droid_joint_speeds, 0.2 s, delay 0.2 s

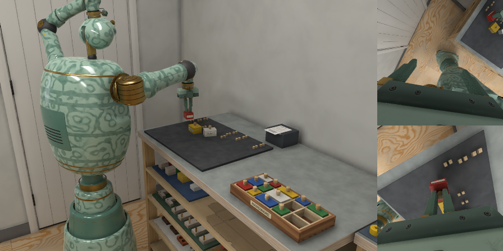R joints 105 8 -115 56 136 -89 12, 602 -86 112, 2 -1 -100, 84 -54 2, 14. L joints 168 51 -105 109 -95 143 -173, 287 240 485, 10 0 -100, 0 -100 0, 110. Torso joints 333. Base. Camera -803 -1235 680, 73 59 -34, 63 -78 -1

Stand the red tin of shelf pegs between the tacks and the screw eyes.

[0.01, 0.01, 0.00, 0.02, 0.00, -0.01, 0.01, 1.00, 0.00, 0.00, 0.00, 0.00, 0.00, 0.00, 0.00, 0.00, 0.000, 0.000, 0.000, 0.00]
